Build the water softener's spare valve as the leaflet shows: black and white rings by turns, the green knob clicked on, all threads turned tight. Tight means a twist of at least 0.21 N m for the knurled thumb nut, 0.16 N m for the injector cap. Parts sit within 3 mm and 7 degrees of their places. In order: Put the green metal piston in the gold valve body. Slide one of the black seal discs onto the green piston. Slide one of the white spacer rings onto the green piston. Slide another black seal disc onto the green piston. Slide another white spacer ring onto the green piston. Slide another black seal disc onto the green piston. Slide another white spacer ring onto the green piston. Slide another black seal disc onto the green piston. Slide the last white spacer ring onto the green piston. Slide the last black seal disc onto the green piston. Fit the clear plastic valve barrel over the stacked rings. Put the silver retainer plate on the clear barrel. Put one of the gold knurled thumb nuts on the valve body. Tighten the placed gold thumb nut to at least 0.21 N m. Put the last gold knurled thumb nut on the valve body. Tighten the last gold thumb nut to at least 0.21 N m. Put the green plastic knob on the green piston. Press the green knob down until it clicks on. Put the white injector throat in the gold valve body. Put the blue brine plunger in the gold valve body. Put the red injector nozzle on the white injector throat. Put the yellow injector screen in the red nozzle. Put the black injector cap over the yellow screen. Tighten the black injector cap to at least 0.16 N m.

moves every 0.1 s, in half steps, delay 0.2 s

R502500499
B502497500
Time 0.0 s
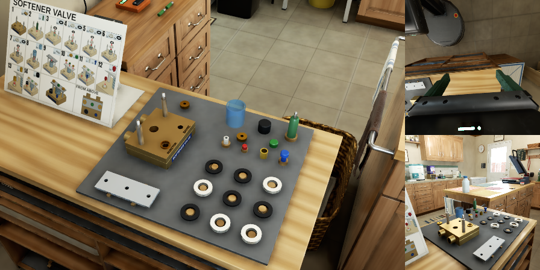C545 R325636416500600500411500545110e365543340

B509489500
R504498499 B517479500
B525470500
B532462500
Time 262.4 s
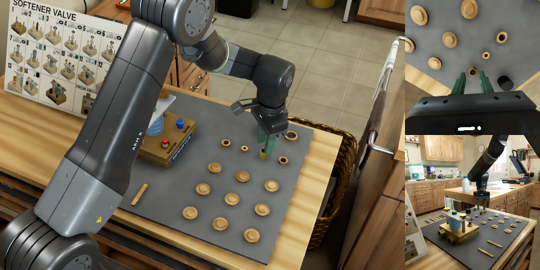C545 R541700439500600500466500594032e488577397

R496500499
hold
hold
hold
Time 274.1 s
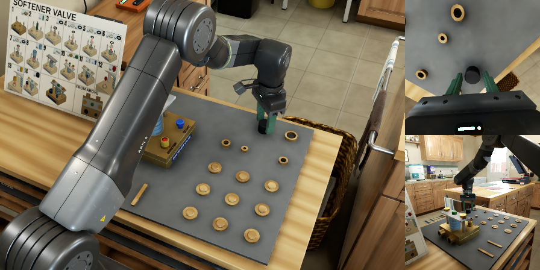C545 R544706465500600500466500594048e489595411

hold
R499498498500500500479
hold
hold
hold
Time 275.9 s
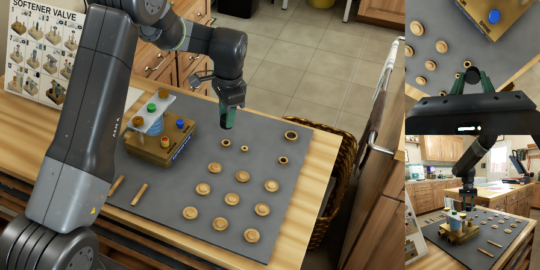C545 R510689453500600500466500594036e468568399

R405480461
R407484462
R412488465
R426494469
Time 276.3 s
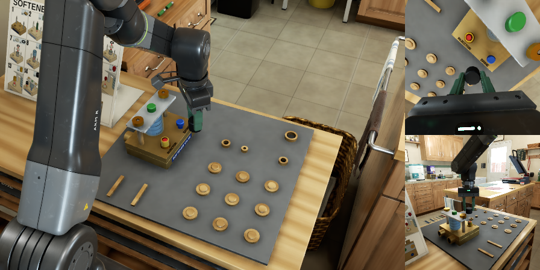C545 R487685444501600500466500594036e456559391

R442502476
R461506484
R478508491
R489508495
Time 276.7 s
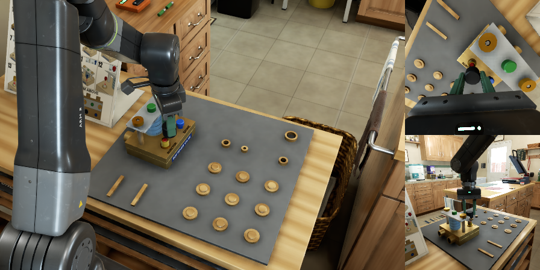C545 R476685440500600500466500594036e449555387

R495506496
R499502498
R499500498
R499500498
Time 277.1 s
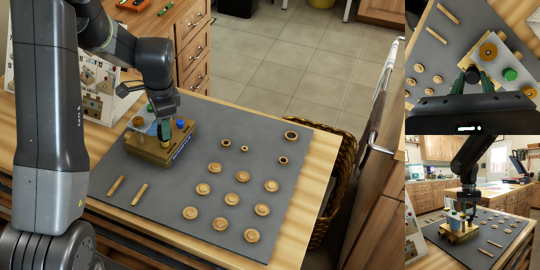C545 R474687439500600500466500594036e448556388

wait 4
R501500498
R503500497
hold
R501498498
hold
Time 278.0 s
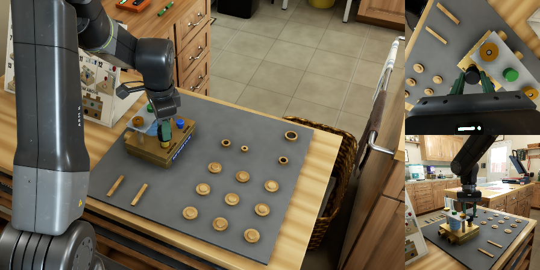C545 R475687439500600500466500594036e449556388

hold
R497508497
R497518497
R499522498
R501520498
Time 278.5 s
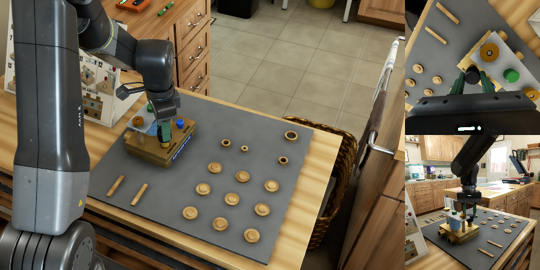C545 R474690439500600500466500594036e449557390

R499516498
R499512498
R501508498
R501504498
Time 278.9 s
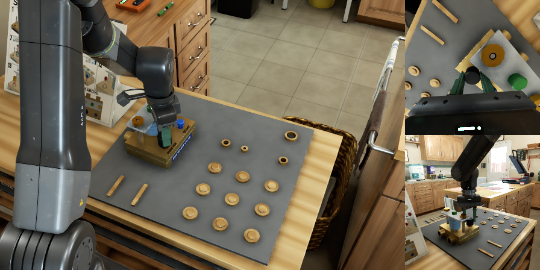C545 R474693439500600500466500594036e449559393

hold
hold
R501500498500544500500
R501500498500588500500
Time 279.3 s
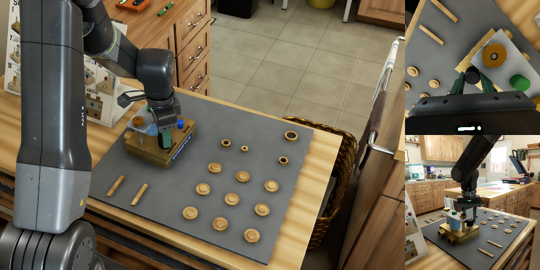C545 R474694439500600500466500594036e449559393

R501500498500602500500
R501500498500604500500
R501500498500604500500
R501500498500604500500
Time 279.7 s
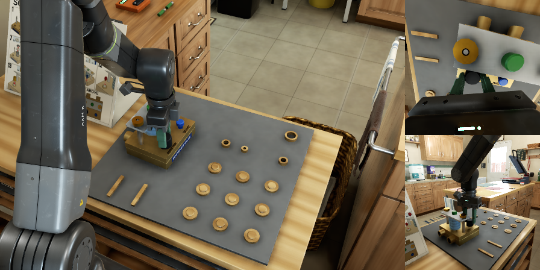C545 R474694439500600500537500593036e449559393

R501500498501604498500
R501500498501596498500
R501500498500560500500
hold
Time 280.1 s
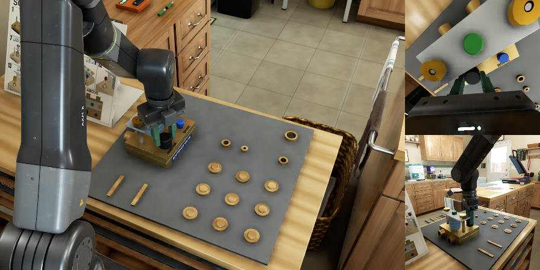C545 R474694439500600500591500541036e449559393

hold
hold
R501500498500500500510
R501500498500500500505
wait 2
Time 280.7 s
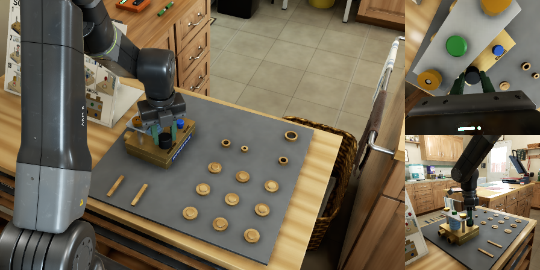C545 R474694439500600500594500533036e449559393

R499500498501478498500
R499498498501438498500
R499498498500412500500
R501498498500404500500
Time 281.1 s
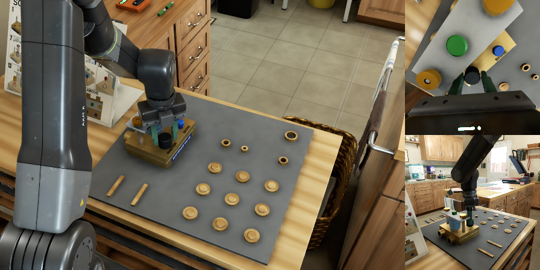C545 R474694439500600500589500545041e449559393

R501498498500402500500
R501498498500402500500
R501498498500402500500
R499498498500402500500
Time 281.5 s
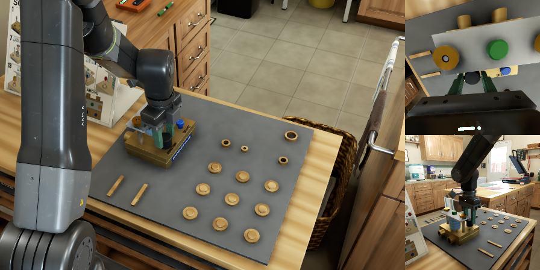C545 R475694439500600500536500593041e449559393

R499498498500424500500
R499498498500464500500
R501498498
hold
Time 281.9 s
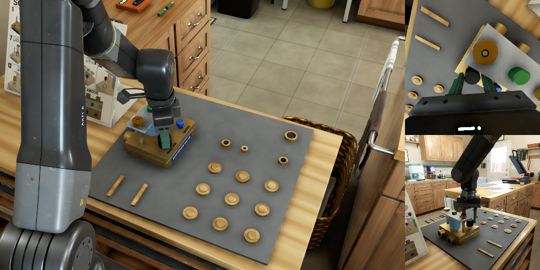C545 R474694439500600500475500597041e449559393

hold
R499498498500500500485
hold
hold
hold
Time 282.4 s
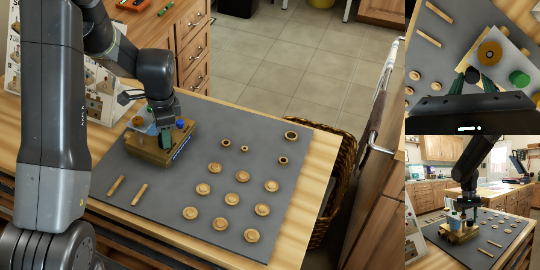C545 R474694439500600500474500597041e449559393

hold
hold
R501500498500522500500
R501500498500562500500
R501500498500590500500
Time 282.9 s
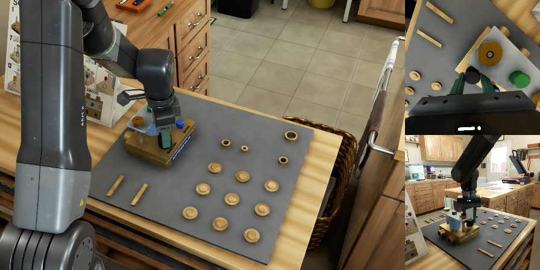C545 R474694439500600500476500597036e449559393

R501500498500598500500
R501500498500598500500
R501500498500598500500
R501500498502598501500
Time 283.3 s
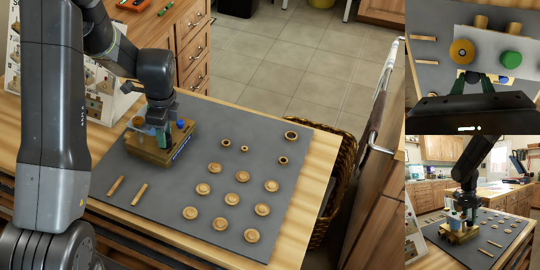C545 R474694439500600500549500587036e449559393

R501500498500598500500
R501500498500576500500
R501500498500536500500
hold
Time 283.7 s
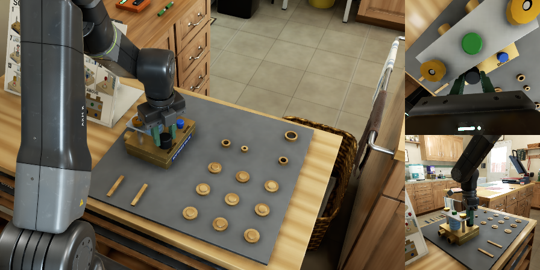C545 R474694439500600500593500536036e449559393

hold
R501500498500500500510
R501500498500500500505
hold
hold
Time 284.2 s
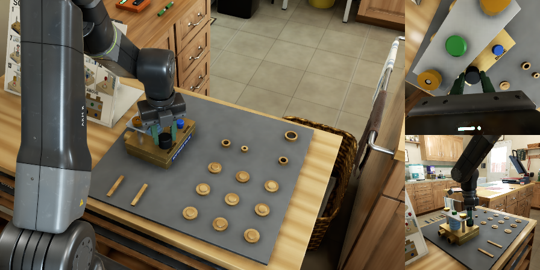C545 R474694439500600500595500532039e449559393

R499498498500492500500
R499498498500458500500
R501498498502422501500
R501498498502406501500
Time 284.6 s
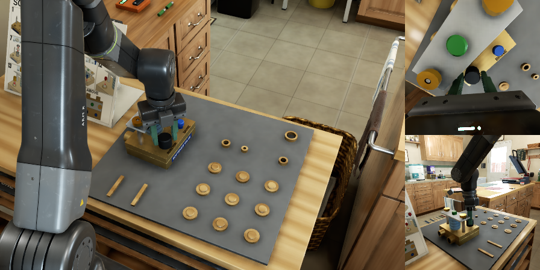C545 R475694439500600499589500545041e449559393

R499498498500402500500
R499498498501402498500
R501500498500402500500
R501498498500402500500
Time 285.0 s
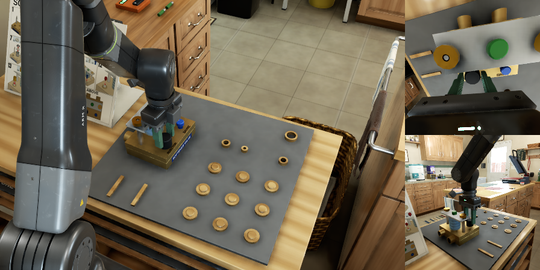C545 R475694439500600500536500593041e449559393

R501498498500408500500
R499498498500444500500
R499500498500482500500
hold
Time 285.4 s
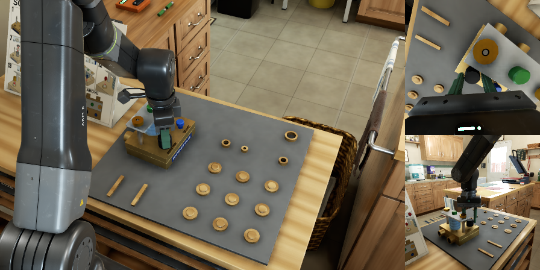C545 R475694439500600500474500597041e449559393

R501498498500500500500
hold
R499498498500500500485
hold
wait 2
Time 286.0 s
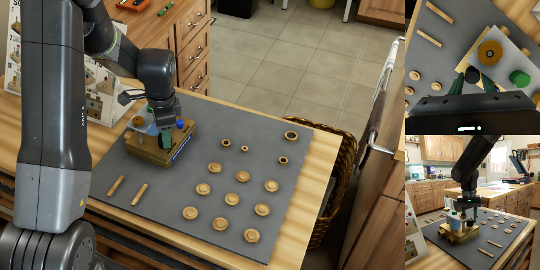C545 R474694439500600500474500597036e449559393

R501498498500508500500
R501500498500542500500
R501500498500578500500
R501500498500594500500
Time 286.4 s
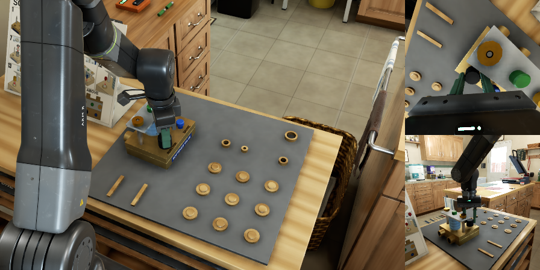C545 R474694439500600500488500599036e449559393

R501500498500598500500
R501500498500598500500
R501500498500598500500
R501500498500598500500
